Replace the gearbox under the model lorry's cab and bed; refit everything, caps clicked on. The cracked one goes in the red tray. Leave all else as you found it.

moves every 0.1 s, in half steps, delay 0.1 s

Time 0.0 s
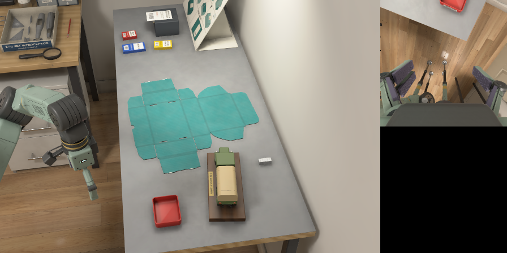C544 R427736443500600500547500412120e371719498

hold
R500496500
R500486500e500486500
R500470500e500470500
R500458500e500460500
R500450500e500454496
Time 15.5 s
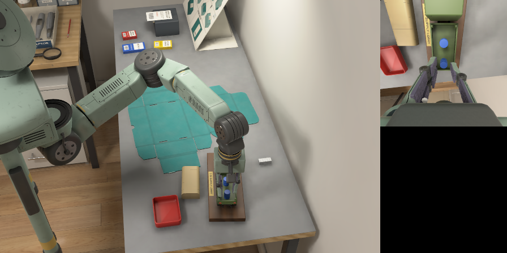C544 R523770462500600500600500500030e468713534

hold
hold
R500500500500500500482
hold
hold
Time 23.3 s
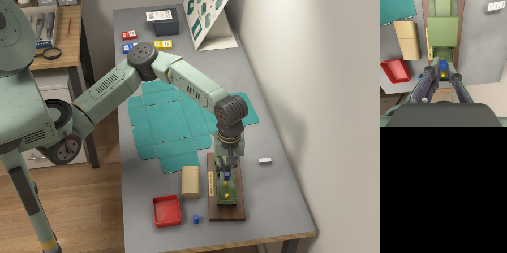C544 R524764475500600500600500500016e462711540

R582528502
R590562504
R580576502
R552584502
R526584500
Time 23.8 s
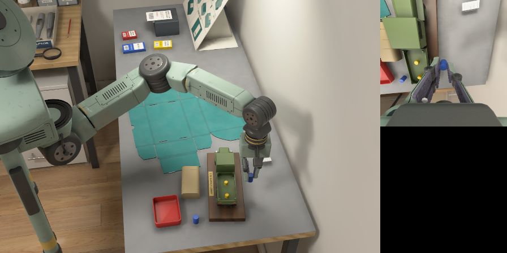C544 R543770475499600500600501500016e472717530

R508568501
R502548500
R500524500
hold
hold
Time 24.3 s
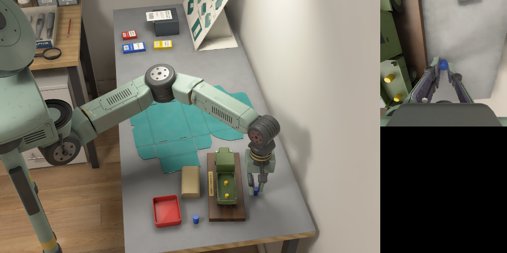C544 R547786476500600500600500500016e474725529

R500502500500500500514
hold
hold
hold
hold
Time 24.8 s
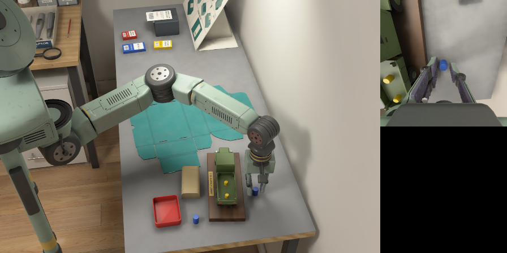C544 R547786476500600500600500500030e474725529

hold
R500482500
R498464500500500500488
R492444497
R483432491
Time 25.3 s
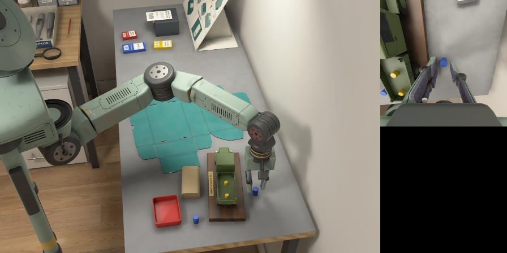C544 R546781476500600500600500500027e474723529

R461432481
R436440468
R423456461
R421470461
R434500467
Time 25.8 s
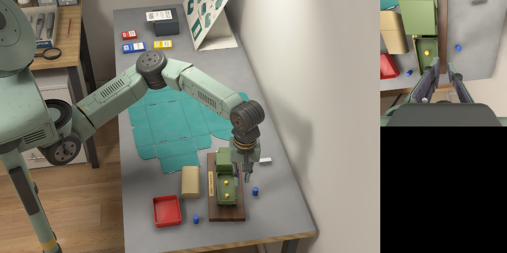C544 R532765468501600500600499500018e469713532

R450528475
R473540488
R494534496
R500520500
hold
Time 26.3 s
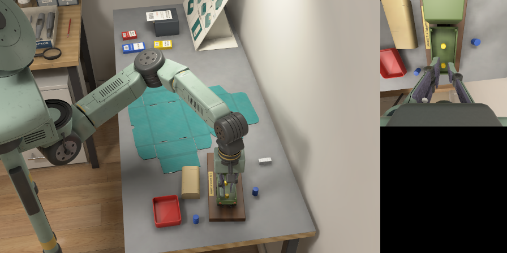C544 R523772464500600500600500500018e467714535

hold
hold
hold
R500510498
R500518498
R500520500
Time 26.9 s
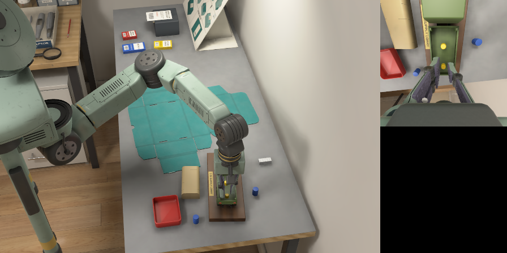C544 R523773464500600500600500500018e468715535

R500516500
R500510500
hold
hold
R500500500500500500482
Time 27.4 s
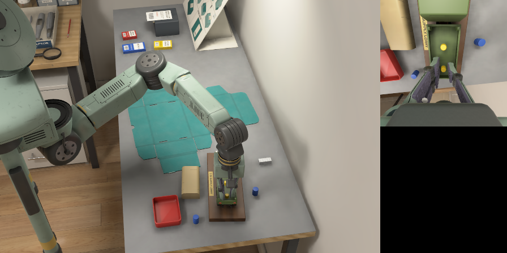C544 R523776464500600500600500500018e468716535

hold
hold
hold
hold
hold
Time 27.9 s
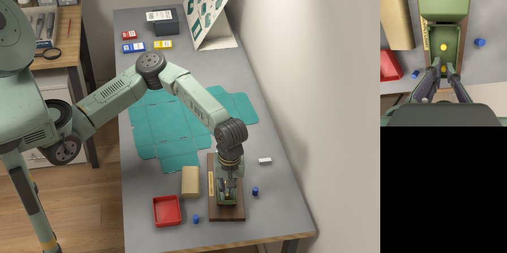C544 R523776464500600500600500500011e468716535

hold
hold
hold
hold
R500498502492500501500
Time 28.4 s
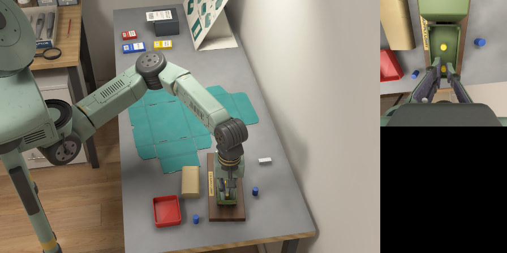C544 R523776464500600500600500500011e468716535

R500498502486500499500
R500498502484498499500
R498500502484500501500
R500502502490500501500
hold
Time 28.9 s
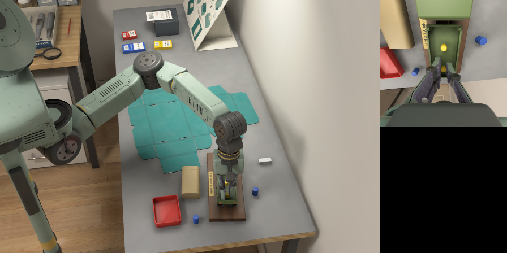C544 R523776464500599488600500500011e465720540

hold
R500498500508500499500
R500496498514500501500
R500490498518500501500
R500482498516500499500
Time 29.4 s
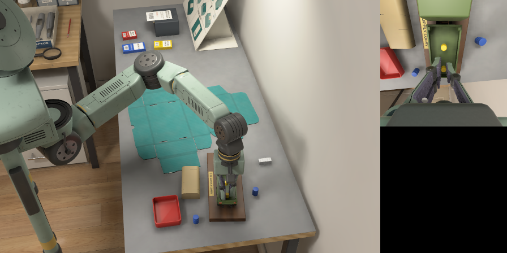C544 R523776464500600494600500500011e466719539

R500472498
R504462500
R522460498
R544464497
R568496495
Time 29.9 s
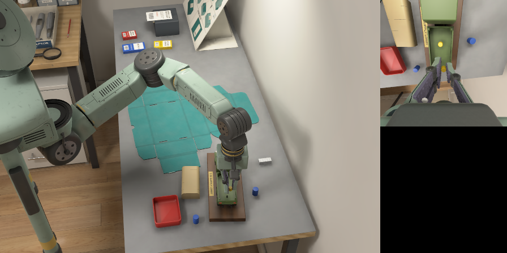C544 R526767464500600499600500500011e468713534

R584532494502500500500
R582560494
R566574495
R540580497
R516578499
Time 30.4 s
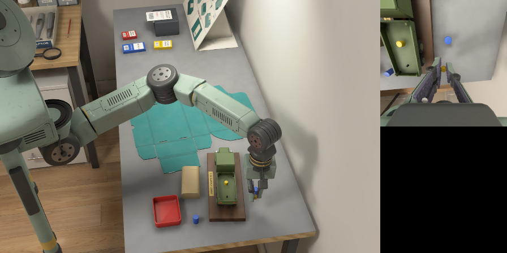C544 R545778462499600500600501500011e477719522

R502564500
R498544500
R500520500
R500506500
hold
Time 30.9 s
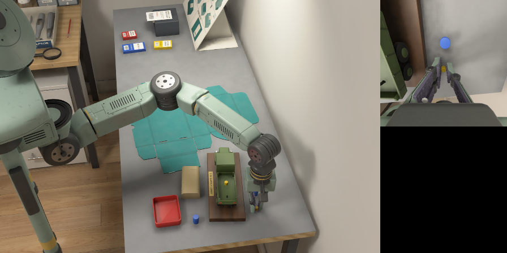C544 R546790462500600500600500500011e479726522

hold
R500502500500500500510
R500502500500500500507
hold
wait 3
R500482500
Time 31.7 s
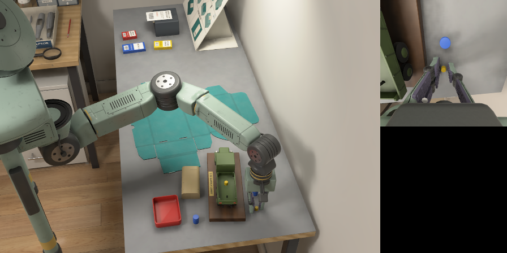C544 R546790462500600500600500500018e479726522

R498458500
R494430504
R485416511
R461418523
R438426536
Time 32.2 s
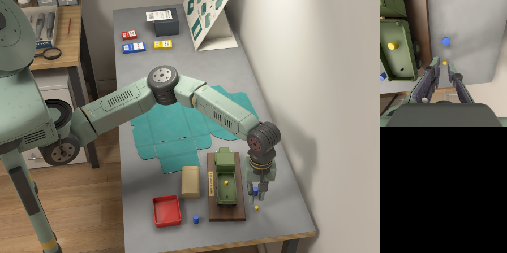C544 R545777463501600500600499500018e477720523

R423438547
R419452550
R435492541
R452530531
R475546516
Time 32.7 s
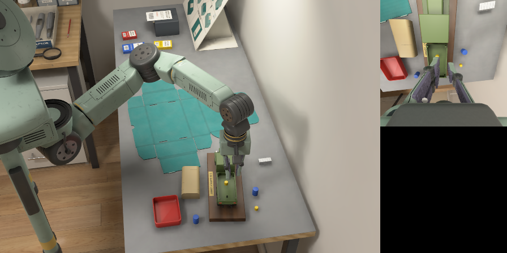C544 R526764474501600500600499500018e463711539

R494540504
R500524500
hold
hold
hold
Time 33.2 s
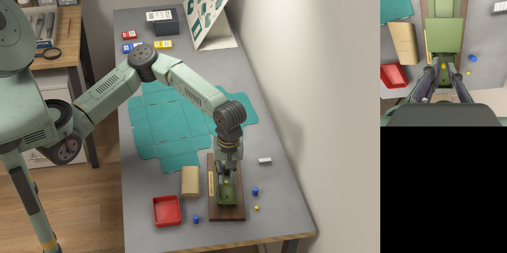C544 R523772476500600500600500500018e462715542

hold
R500510500
R500520500
R500522500
R500516500
R500508500
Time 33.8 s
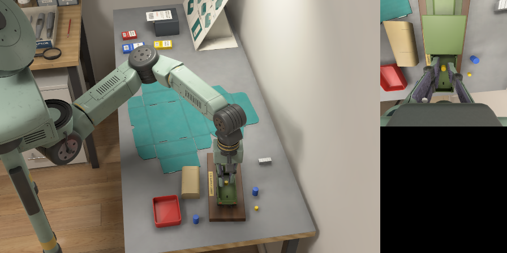C544 R523776476500600500600500500018e462716543

hold
hold
R500500500500500500482
hold
hold
hold
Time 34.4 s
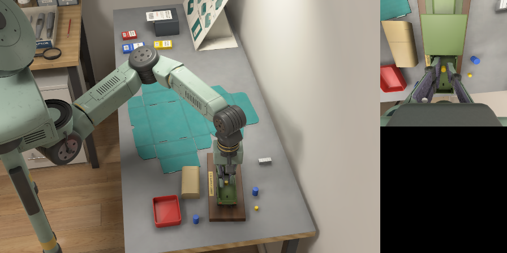C544 R523776476500600500600500500012e462717543

hold
hold
hold
hold
hold
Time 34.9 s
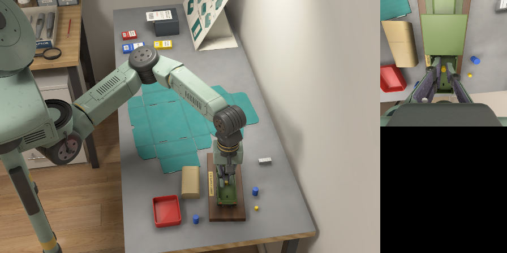C544 R523776476500600500600500500011e462717543

hold
R500500500492500501500
R500500502486500501500
R500500502484500499500
R500500502484500499500
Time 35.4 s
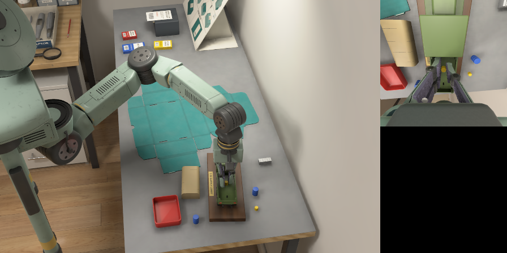C544 R523776476500600494600500500011e461718545

hold
hold
hold
R500498500506500500500
R500494498512500501500
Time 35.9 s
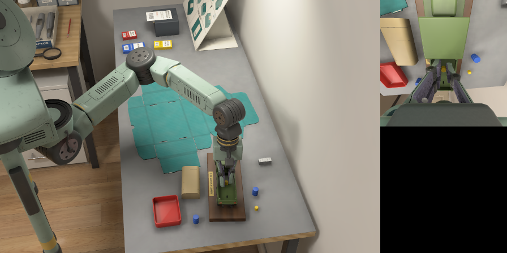C544 R523776477500599489600500500011e459721547

R500490498516500501500
R500484498516500501500
R500470498510500499500
R496460496
R477456488
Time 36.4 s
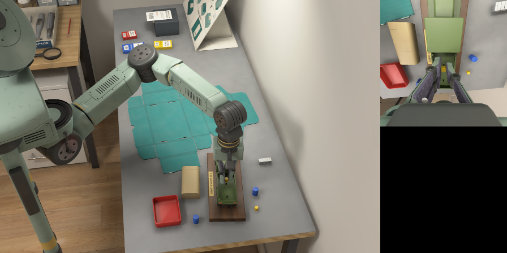C544 R523771476500600500600500500011e462715542

R454466475
R431494463
R421528455
R423552455
R431566461
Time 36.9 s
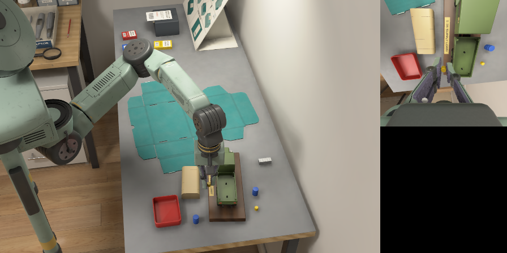C544 R507770467501600500600499500011e459710543

R454578475
R479582487
R496566496
R500544500
R500522500
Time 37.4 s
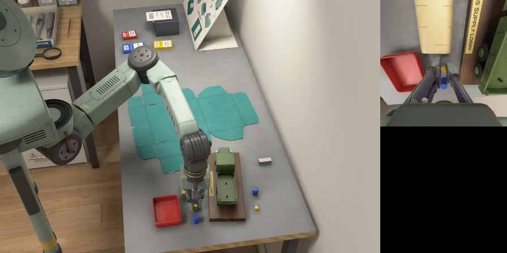C544 R499789463500600500600500500011e461717544

hold
hold
R500500500500502500510
R500500500500502500507
R500500500500500500500
hold
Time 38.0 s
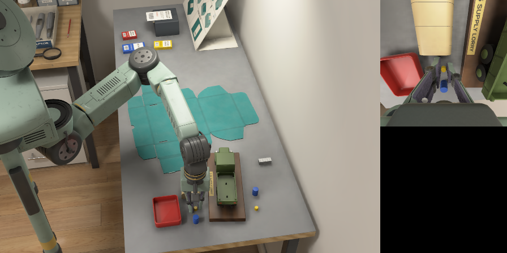C544 R499790463500600500600500499017e461719544

hold
hold
hold
hold
hold
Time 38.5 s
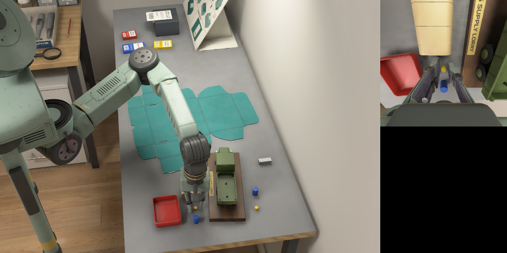C544 R499790463500600500600500500018e461719544

R500484500
R500466500
R500444502
R502430502500500500540
R510422503500500500540
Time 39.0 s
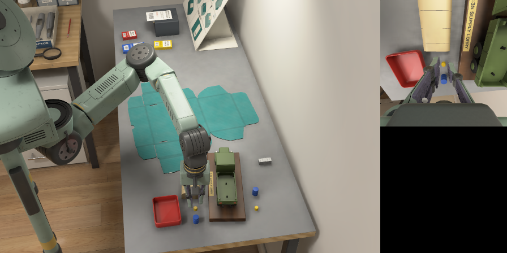C544 R499781463500600500600500500018e460715544

R524416506500500500540
R549430515500500502540
R572448521500500502540
R582468524
R584482526
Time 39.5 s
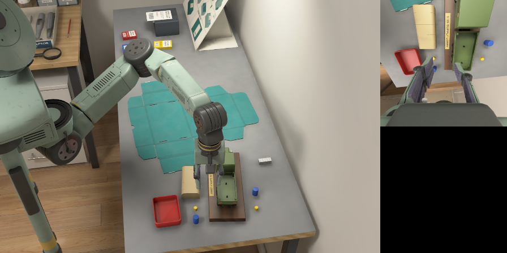C544 R511763466499600499600501500051e460709541

R564514520
R537544511
R516548505
R506536502
R500520500
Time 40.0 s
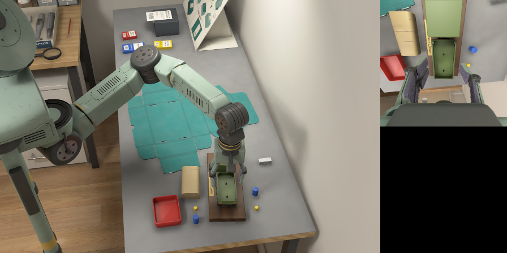C544 R523769470499600500600501500070e464713538

hold
hold
hold
hold
R500512500
R500526500
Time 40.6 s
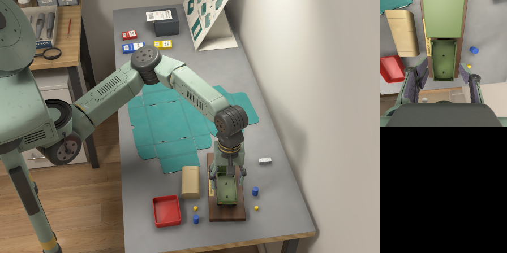C544 R523771470500600500600500500070e465714539

R500528500
R500522500
R500512500
hold
hold
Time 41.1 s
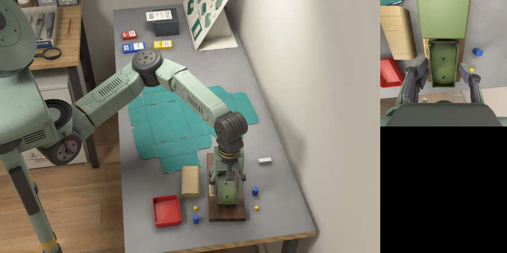C544 R523777470500600500600500500070e465717539

R500500500500500498483
hold
hold
hold
hold
hold
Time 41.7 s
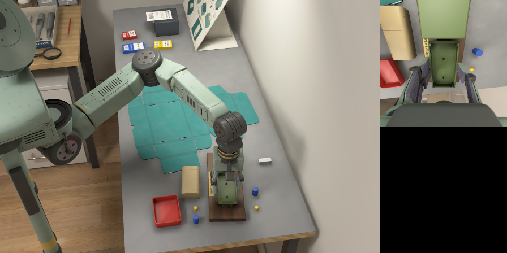C544 R523777470500600500600500500057e465716540

R500500500500500500494
hold
hold
hold
hold
R500484500
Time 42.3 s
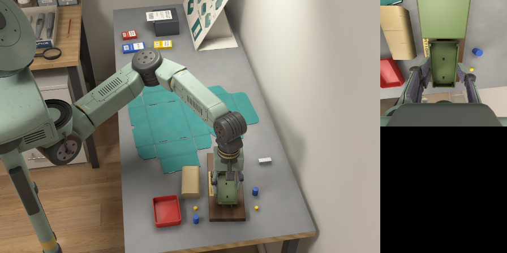C544 R523777470500600500600500500057e465716539

R504466500
R522458496
R545466491
R571490485
R587514484
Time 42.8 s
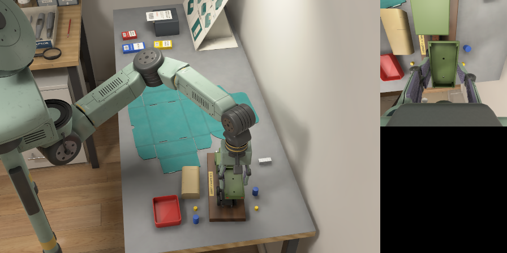C544 R530769469500600499600500500057e467714536

R593530482
R593536482
R593542482
R585548484
R569552487502500498500
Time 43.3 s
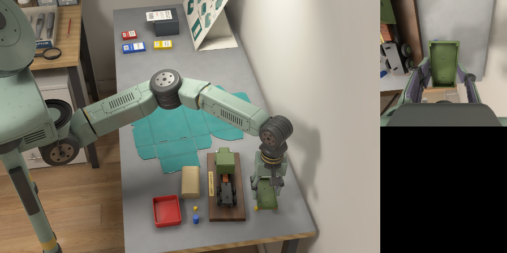C544 R555777464499600499600501500057e480721517

R549556491
R528550496
R508538499
R500522502
R500506500
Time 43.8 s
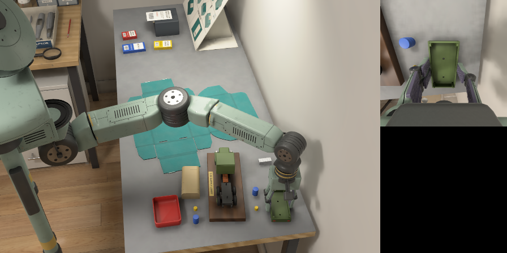C544 R563790462500600500600500500057e485729506

R500502500
hold
R500502500500500500513
hold
hold
hold
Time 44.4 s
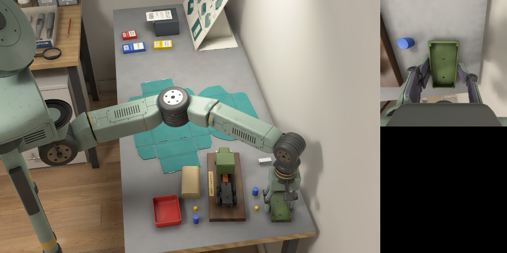C544 R564790463500600500600500500066e485729507

hold
hold
R500484500
R500464500
R498440502
R492428505
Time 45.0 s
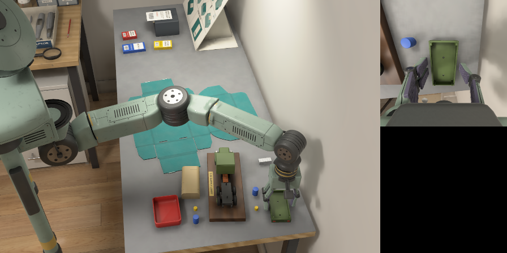C544 R564786463500600500600500500070e485728506

R473426520
R452432535
R437442546
R431452551
R427456553
